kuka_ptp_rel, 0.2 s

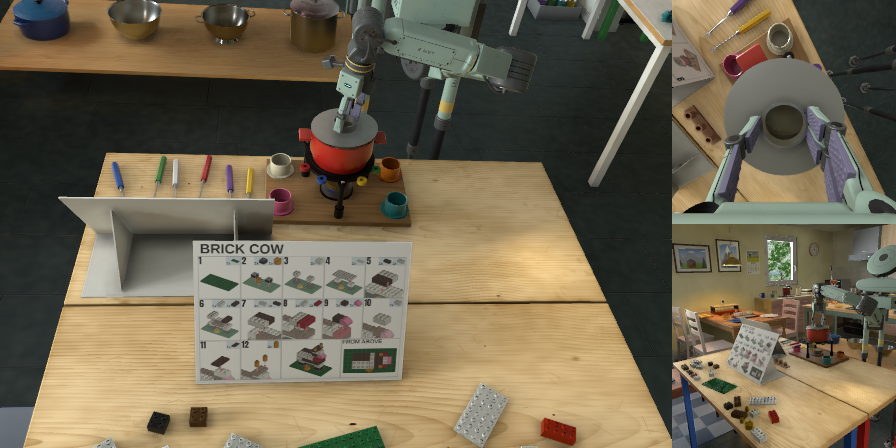R joints -26 113 66 111 57 97 28, 530 -259 252, -5 -9 -99, -85 52 -1, 57. Torso joints 591. Base. Camera 1750 -464 1139, -69 12 -71, 8 99 9

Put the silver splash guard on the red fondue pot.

PTP_REL {A1 0.10, A2 -0.18, A3 0.18, A4 0.31, A5 0.14, A6 -0.39, A7 -0.25}
GRIP(47.3)
